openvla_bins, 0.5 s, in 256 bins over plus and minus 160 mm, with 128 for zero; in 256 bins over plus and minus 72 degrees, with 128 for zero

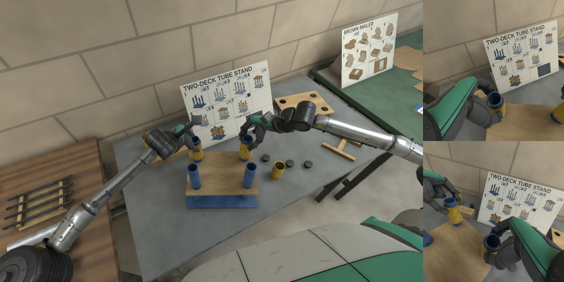R 124 4 699, -34 72 60, -37 -69 62, 35, tips 16 20 124, 24 70 125, 6 71 125, -10 43 56, -22 42 51. L -60 12 703, 47 43 77, 39 69 -62, 35, tips 15 -21 124, 24 -72 126, 7 -72 125, -10 -43 56, -22 -42 51. Base. Camera 770, -4 -61 -79

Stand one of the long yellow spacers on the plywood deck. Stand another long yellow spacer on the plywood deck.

129 139 143 128 128 128 55 128 128 128 128 128 128 128 128 128 128 128 128 128 128 128 129 139 142 128 128 128 55 129 127 128 128 128 128 128 128 128 128 128 128 128 128 128 128 128 128
